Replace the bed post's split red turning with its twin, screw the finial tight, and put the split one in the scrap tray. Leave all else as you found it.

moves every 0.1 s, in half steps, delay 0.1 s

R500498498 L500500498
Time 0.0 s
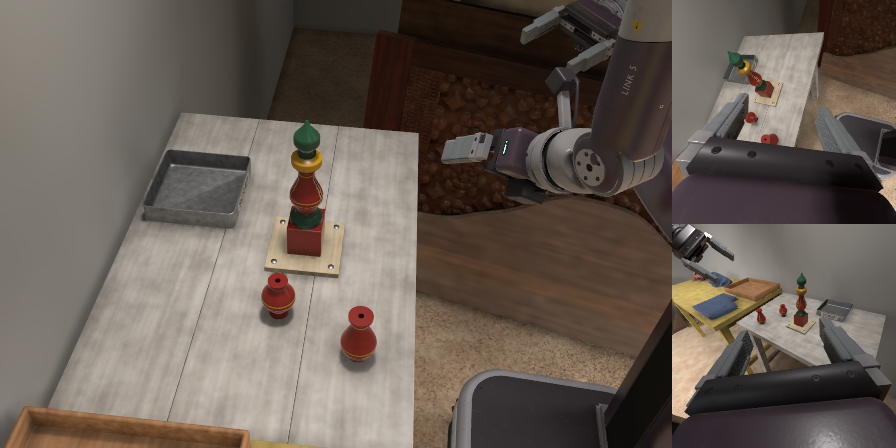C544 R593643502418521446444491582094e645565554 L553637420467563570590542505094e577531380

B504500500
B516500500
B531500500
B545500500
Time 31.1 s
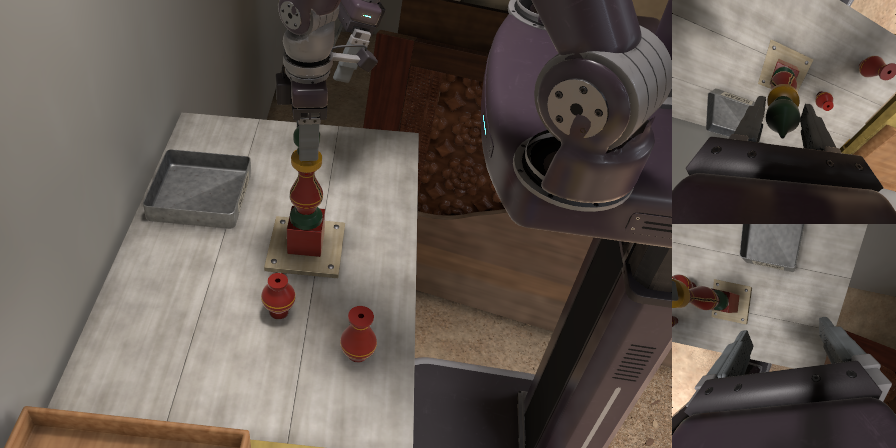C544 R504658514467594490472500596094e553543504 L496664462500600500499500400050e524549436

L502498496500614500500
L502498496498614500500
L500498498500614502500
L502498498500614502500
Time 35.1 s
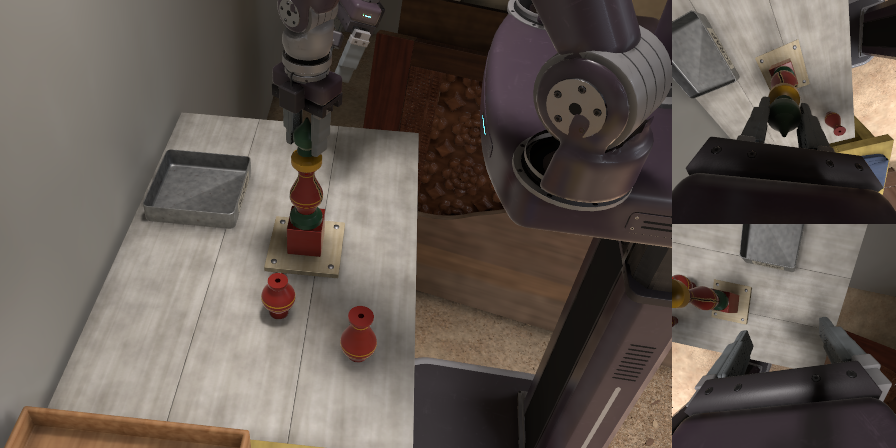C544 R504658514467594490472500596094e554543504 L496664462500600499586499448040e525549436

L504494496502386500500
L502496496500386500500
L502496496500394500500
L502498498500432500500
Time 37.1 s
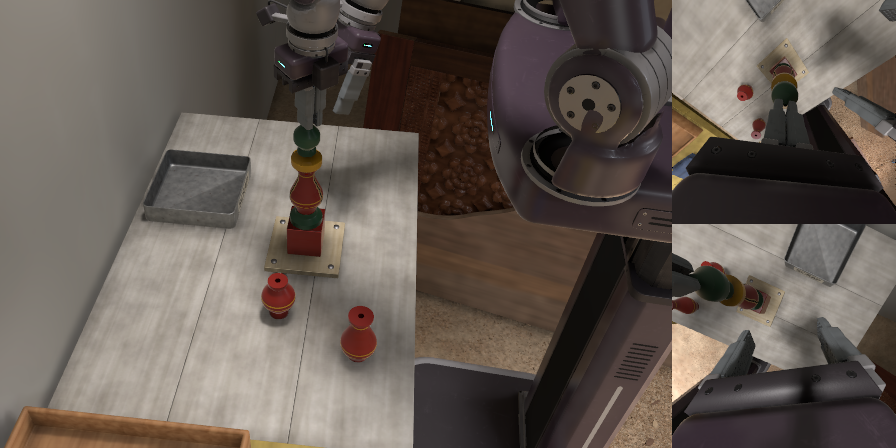C544 R503659493469594485455499589088e550543495 L497651461499600504582498558005e528540430

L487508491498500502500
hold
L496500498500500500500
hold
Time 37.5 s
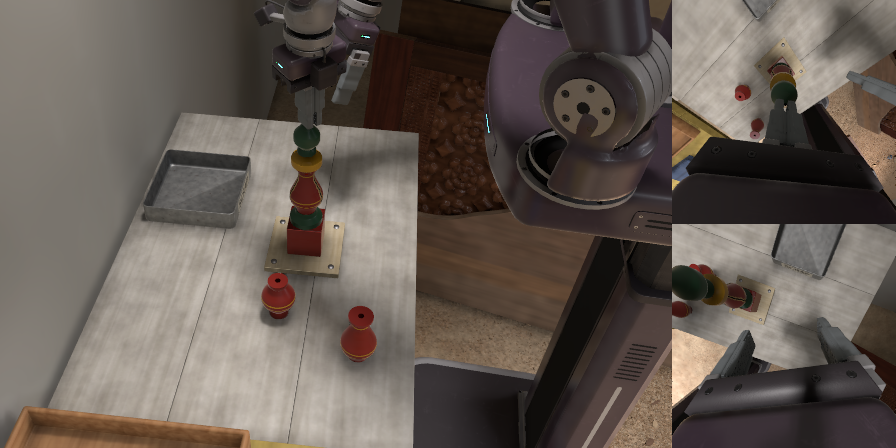C544 R503659497469594486458500591088e551543497 L497651461501600505582496557004e528540430

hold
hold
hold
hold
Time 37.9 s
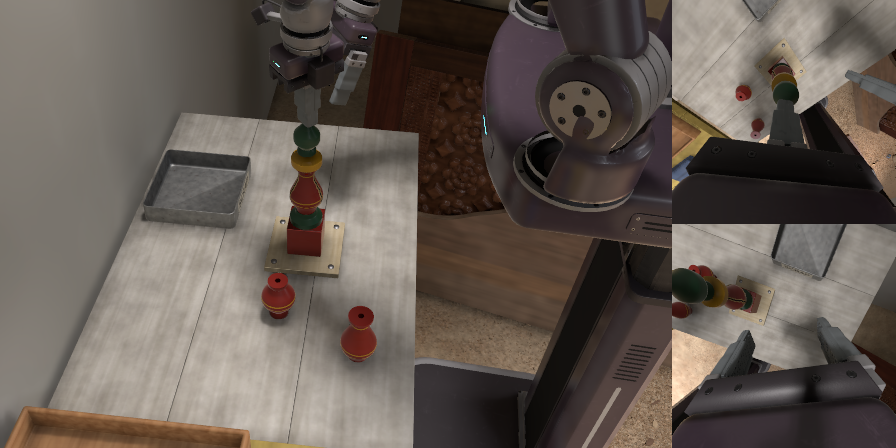C544 R502659496470594486458500591088e551543497 L496651461502600505582495557000e529539429

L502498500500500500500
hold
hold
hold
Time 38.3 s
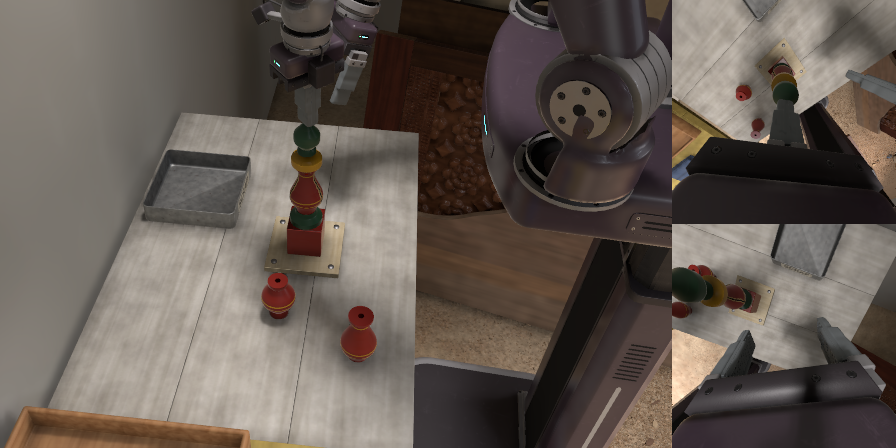C544 R502659497470594486458500591088e551543497 L496650461502600505582495557000e529539430

hold
R505498515500504502506 L502500498500500500540
R507498535500508502500 L500500498500500500540
R507498553500512500500 L494506501494502503540
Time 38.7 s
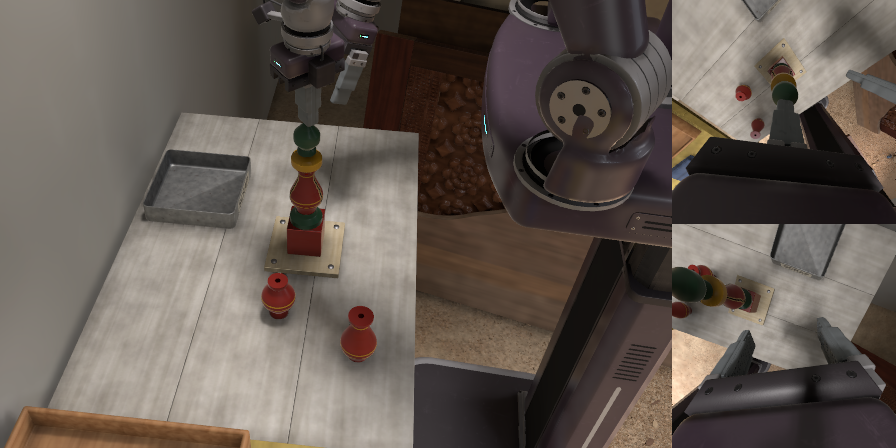C544 R502659498469594486459500591094e552543497 L496650461502600505582495557000e529539430

R508498559500514500500 L485512505487512509537
R507498557500514500500 L487518505489550507500
R508498547502512500500 L496524502494590503500
R507496531502510500500 L502534498498612500500
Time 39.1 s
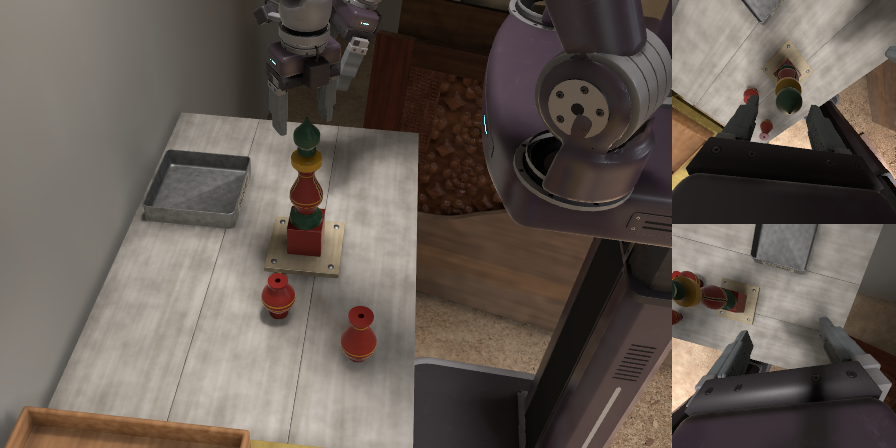C544 R503659508468594488467500594094e552543503 L494652462499600499586501551068e528542433

R504496516 L502542496498616500492
L500542496498616500500
L500536496498616500500
L500524496498616498500
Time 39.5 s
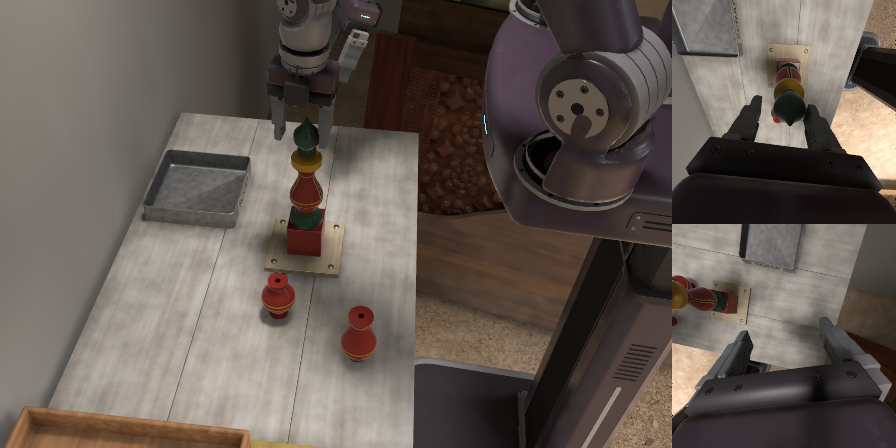C544 R504659514467594490472500596094e553543505 L494661462498600498594501465060e525547435

L502514498498608498460
L502504498500568500460
L500502500500526500490
L500502498500504500490
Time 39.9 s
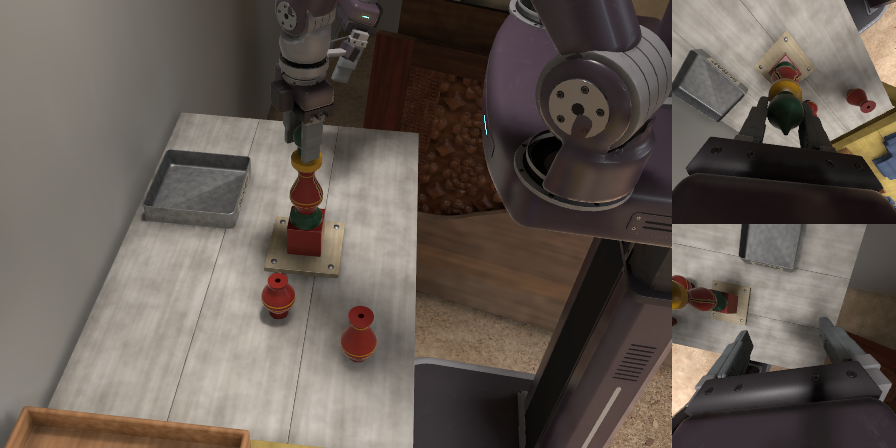C544 R504659514467594491472500596094e553543505 L494665462498600499548500412043e524550436

L500502498500500500490
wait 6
R498500500
hold
R498498498
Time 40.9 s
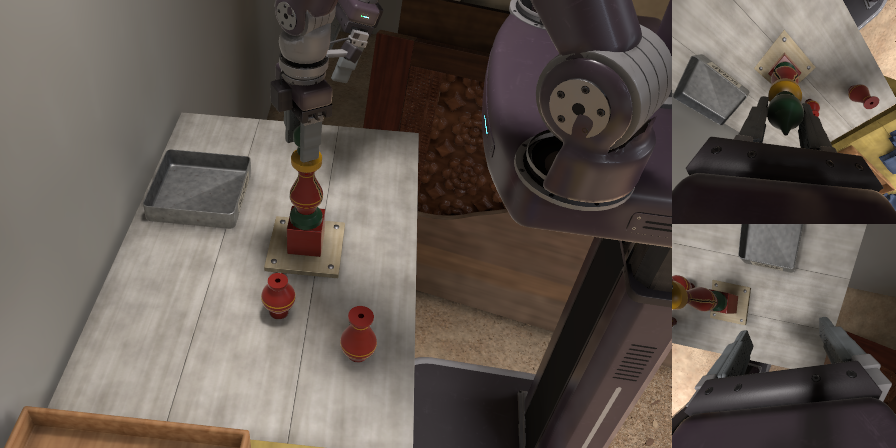C544 R504659514467594490472500596094e552543505 L494665462499600498546499411043e524550436

hold
hold
L500502498500482500500
L500502498502462502500
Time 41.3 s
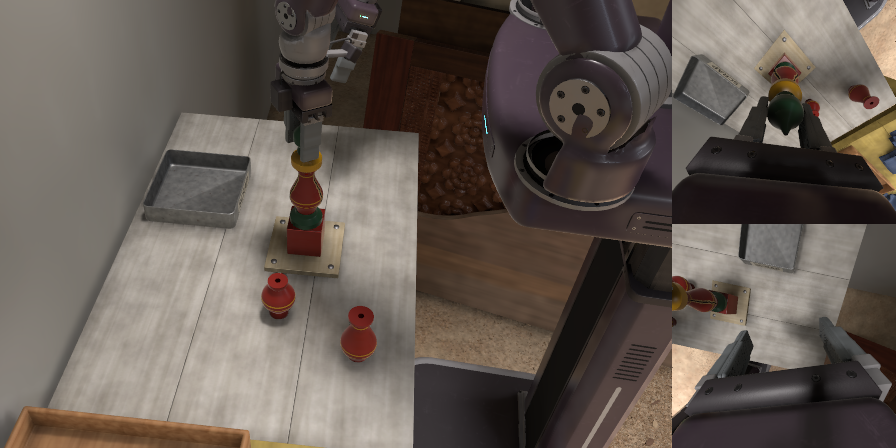C544 R503659514467594491472500596094e552543505 L494665462499600498546499411043e524550436

L500502498502434502500
L500502500502408502500
L500500500504394502500
L498500504504390502500
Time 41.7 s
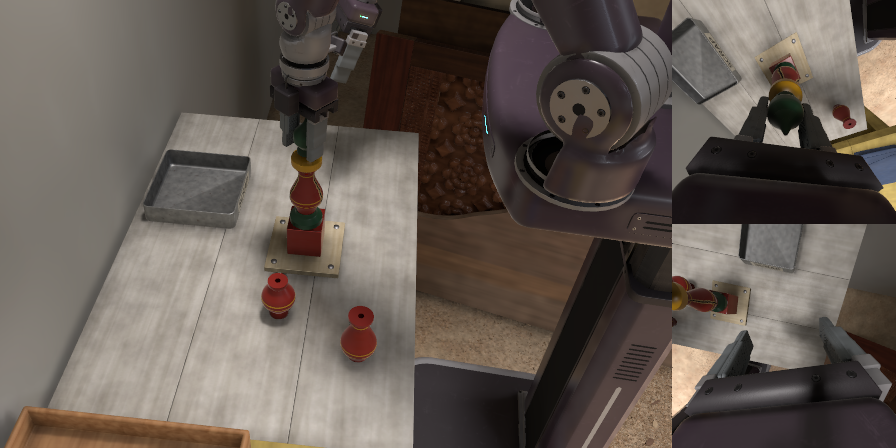C544 R503659514467594491472500596094e552543505 L494665461499600498579499438043e524550436

L494498503504390504500
L491498505504390504500
L490498503504392504500
L490500503502398502490
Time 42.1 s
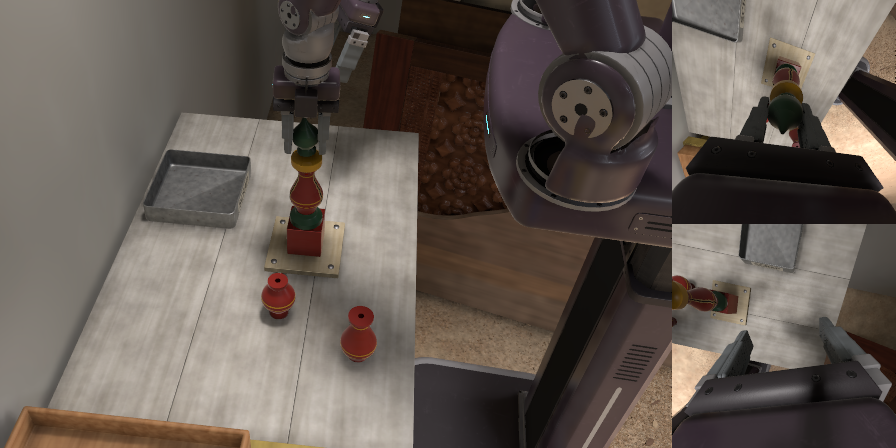C544 R504659514467594491472500596094e552543505 L495664461499600498599501510041e524549436

L488500503502432504490
L486500503502472504490
hold
hold
